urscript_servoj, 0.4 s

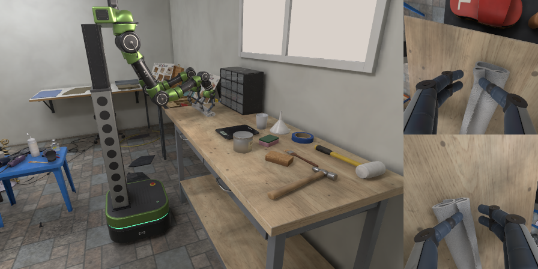R joints -11 19 95 -7 -89 -169, 571 -138 53, -26 -2 -97, -97 4 25, 27, tips 0 -23 145, 12 21 146, -12 21 146. L joints -13 16 98 -11 -91 -160, 552 122 52, -25 -2 -97, 95 17 -25, 27, tips 0 23 145, 12 -21 146, -12 -21 147. Torso joints 688. Base. Camera -2 -1805 547, 28 89 -36, 95 -32 -3
servoj([-0.1864, 0.3232, 1.6569, -0.1203, -1.5511, -2.9499]) # right
rq_move(201) # right
set_thumb([0.000, -0.023, 0.145]) # right
set_index([0.012, 0.021, 0.146]) # right
set_middle([-0.012, 0.021, 0.146]) # right
servoj([-0.2269, 0.2866, 1.7076, -0.1841, -1.5864, -2.7912]) # left
rq_move(201) # left
set_thumb([0.000, 0.023, 0.145]) # left
set_index([0.012, -0.021, 0.146]) # left
set_middle([-0.012, -0.021, 0.147]) # left
set_torso([0.688])
set_base([0.000, 0.000, 0.0000])

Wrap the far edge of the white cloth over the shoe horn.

servoj([-0.1944, 0.2611, 1.7473, -0.1240, -1.5821, -2.9459]) # right
rq_move(202) # right
set_thumb([0.000, -0.023, 0.146]) # right
set_index([0.012, 0.021, 0.147]) # right
set_middle([-0.012, 0.020, 0.147]) # right
servoj([-0.2420, 0.2307, 1.7890, -0.1888, -1.6194, -2.7828]) # left
set_thumb([0.000, 0.022, 0.145]) # left
set_middle([-0.012, -0.021, 0.146]) # left
